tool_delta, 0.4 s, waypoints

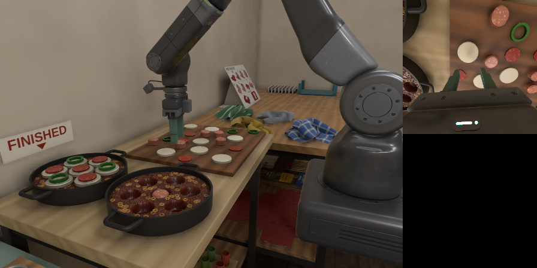R -77 247 800, 0 100 -1, 22 1 98, 49. Base. Camera 320, 0 29 96, 100 1 0

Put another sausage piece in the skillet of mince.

R509558511499500500500 B500500500
